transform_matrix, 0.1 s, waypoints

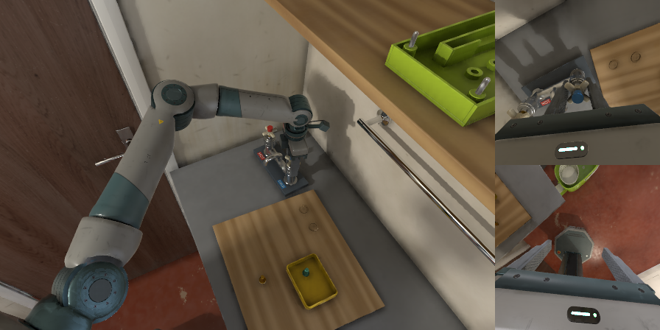R 362 2 328, 0 0 -100, 0 -100 0, 128. L 301 841 98, 0 0 -100, 51 -86 0, 43. Camera 431 202 956, -26 55 -79, 93 36 -5
right matrix: 1.000 -0.001 -0.003 0.362 -0.001 -1.000 -0.002 0.002 -0.003 0.002 -1.000 0.328; gripper: 0.128
left matrix: 0.862 0.506 0.002 0.301 0.506 -0.862 -0.001 0.841 0.001 0.002 -1.000 0.098; gripper: 0.043

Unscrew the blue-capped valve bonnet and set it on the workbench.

left matrix: 0.424 0.906 0.002 0.301 0.906 -0.424 -0.001 0.841 0.000 0.002 -1.000 0.098; gripper: 0.033
